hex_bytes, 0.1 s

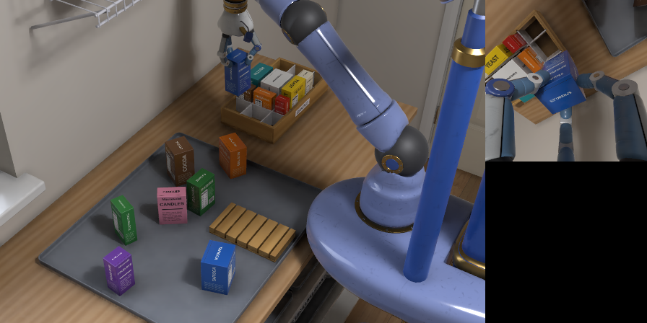R -6 1036 1630, 1 100 -1, -99 1 15, 45, tips 0 -32 146, 21 12 144, -30 17 146. Base. Camera 1273, 1 65 76, 100 -1 0

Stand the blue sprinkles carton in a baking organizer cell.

7717F58728057FF7D1CA9800800800800800800800800800800800800
